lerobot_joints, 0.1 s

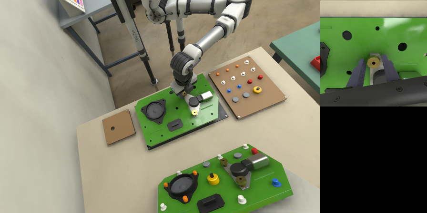R joints -53 94 85 123 84 92 99, 640 -58 58, 0 -1 -100, -20 98 0, 35. Torso joints 629. Base. Camera 964 -179 705, -44 -2 -90, 37 91 -20
{"j1.pos": -53.5, "j2.pos": 93.8, "j3.pos": 85.2, "j4.pos": 122.7, "j5.pos": 83.9, "j6.pos": 91.8, "j7.pos": 98.7, "grip.pos": 32, "t1.pos": 628.9, "forward.pos": 0.0, "left.pos": 0.0, "turn_left.pos": 0.0}

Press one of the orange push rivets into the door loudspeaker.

{"j1.pos": -53.5, "j2.pos": 93.8, "j3.pos": 85.1, "j4.pos": 122.6, "j5.pos": 83.8, "j6.pos": 91.8, "j7.pos": 98.9, "grip.pos": 32, "t1.pos": 628.9, "forward.pos": 0.0, "left.pos": 0.0, "turn_left.pos": 0.0}
